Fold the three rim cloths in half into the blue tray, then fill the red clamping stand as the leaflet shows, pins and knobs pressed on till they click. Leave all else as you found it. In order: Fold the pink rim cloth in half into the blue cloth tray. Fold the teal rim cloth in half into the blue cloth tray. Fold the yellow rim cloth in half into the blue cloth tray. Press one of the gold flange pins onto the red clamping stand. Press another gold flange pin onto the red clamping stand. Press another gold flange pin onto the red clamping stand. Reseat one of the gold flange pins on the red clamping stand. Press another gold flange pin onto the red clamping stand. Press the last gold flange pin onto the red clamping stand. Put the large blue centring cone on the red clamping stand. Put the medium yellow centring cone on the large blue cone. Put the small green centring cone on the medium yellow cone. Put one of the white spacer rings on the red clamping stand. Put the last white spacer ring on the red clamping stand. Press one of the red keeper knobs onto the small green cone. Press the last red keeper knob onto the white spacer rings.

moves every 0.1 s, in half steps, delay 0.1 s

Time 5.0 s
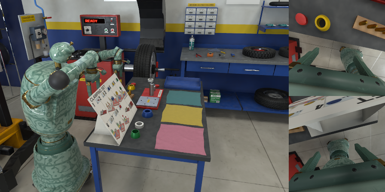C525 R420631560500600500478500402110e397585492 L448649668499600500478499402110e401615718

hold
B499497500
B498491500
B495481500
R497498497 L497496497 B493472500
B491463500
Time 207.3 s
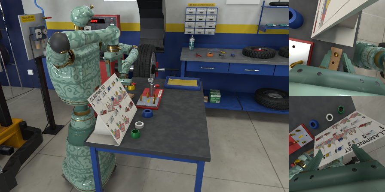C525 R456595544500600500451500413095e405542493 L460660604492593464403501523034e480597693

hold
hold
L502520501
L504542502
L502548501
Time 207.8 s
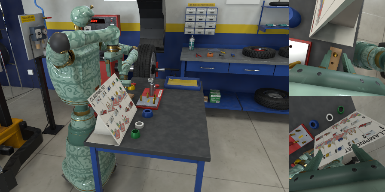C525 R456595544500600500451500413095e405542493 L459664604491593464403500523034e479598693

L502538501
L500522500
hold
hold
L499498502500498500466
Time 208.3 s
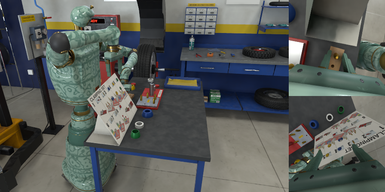C525 R456595544500600500451500413095e405542493 L460671604491593464403500523034e477604693

hold
L497500501500500500500
L498500499
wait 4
L500490500
L498480499
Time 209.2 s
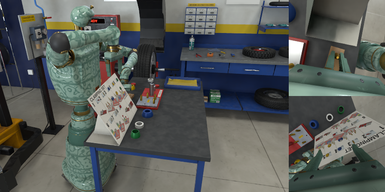C525 R457595544500600500451500413095e405542493 L460670604492593464403500523015e477604693

L500474500
L504474500
L527466498
L551458491
L575470486
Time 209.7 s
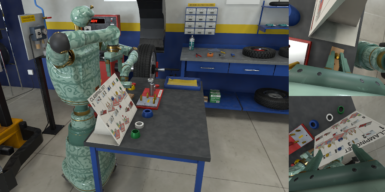C525 R456595544500600500451500413095e405542493 L462664604492593464403500523015e479599693

L590486481
L598496478
L598498478
L598496478
L593498480
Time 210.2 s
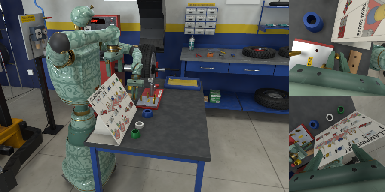C525 R457595544500600500451500413095e405542493 L484660599491593464403499523015e481595689

L569508486
L542520492
L519522497
L504518500
hold
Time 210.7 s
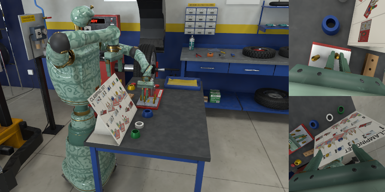C525 R457595544500600500451500413095e405542493 L500663596491593464403500523015e481597682

hold
hold
L499506502
L499512502
L500510500
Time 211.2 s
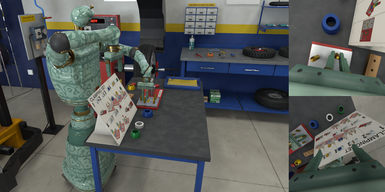C525 R456595544500600500451500413095e405542493 L500666596492593464403500522015e481598682

L498508499
hold
L498508499
hold
hold
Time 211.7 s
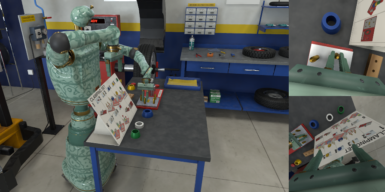C525 R456595544500600500451500413095e405542493 L500667596492593464403500522015e481599682

hold
L498508499
L498512499
L498514499
L498518499
L498520499
L498518499
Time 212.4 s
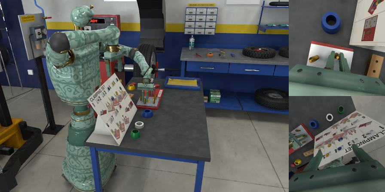C525 R456595544500600500451500413095e405542493 L500668596492593463403500522015e481600682

hold
hold
hold
L498512499
L498506499
L498500499
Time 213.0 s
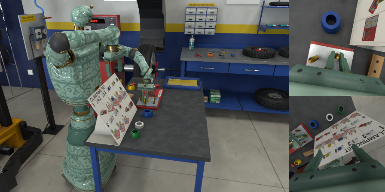C525 R456595544500600500451500413095e405542493 L500668596492593463403500522015e481600682

L497494501
hold
L498492499
hold
hold
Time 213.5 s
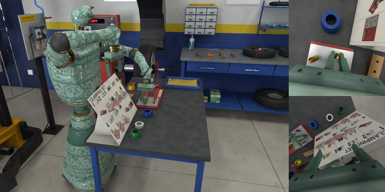C525 R457595544500600500451500413095e405542493 L500668596492593464403500522015e481600682

hold
L499496502
L499500502498500499519
hold
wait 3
L498500499
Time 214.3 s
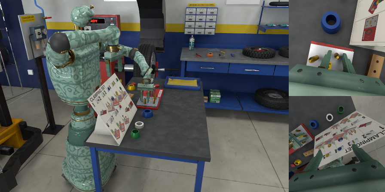C525 R457595544500600500451500413095e405542493 L500668596492593463403501522034e481600682

hold
hold
hold
L499478502
L499456502
L499444502
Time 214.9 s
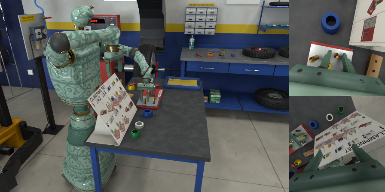C525 R457595544500600500451500413095e405542493 L500665596492593463403501523034e481599682

L498448499501498503503e507464503
L502464496501488507500
L501482492502478512500
L500494489501472513500
L500492489501472513500
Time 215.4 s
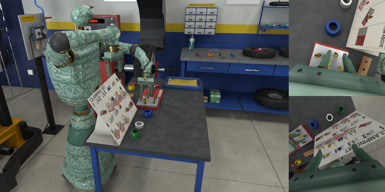C525 R456595544500600500451500413095e405542493 L500656595491593463401495512037e482592683

L500492489501470513500
L500492489499470513504
L502494490499472513500
L502494490501472513500
L502494490500470515500
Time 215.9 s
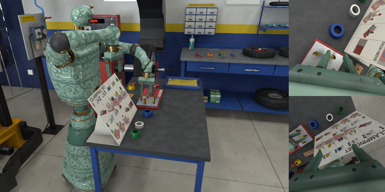C525 R456595544500600500451500413095e405542493 L501655592490592461402483486041e483591681

L500492489500470515504
L500492489501472513500
L502492490501472513500
L502494490501472513500
L502494490501470513503
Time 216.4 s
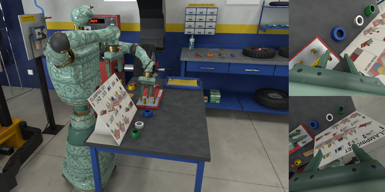C525 R456595544500600500451500413095e405542493 L502653589489590459413471461045e483590679

L500494489499470513500
L500492489499472513500
L502492490501472513500
L502494490501472513505
L500498489501472513500
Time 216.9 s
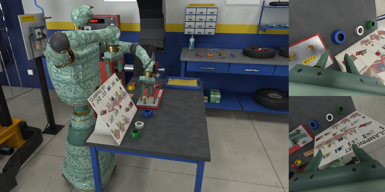C525 R456595544500600500451500413095e405542493 L502651586489589457430462439053e484589677

L500500489500472515504e502490490
L500500489502472516500e502490490
L502500490502472516503
L499502491502472516500
L499500491500472515503
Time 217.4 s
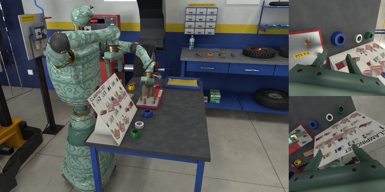C525 R457595544500600500451500413095e405542493 L503652584488588455453455424060e484587674

L499502491500472515500
L502502490500472515504
L500502489502472516500
L500500489500474515500
L500500494501484509500
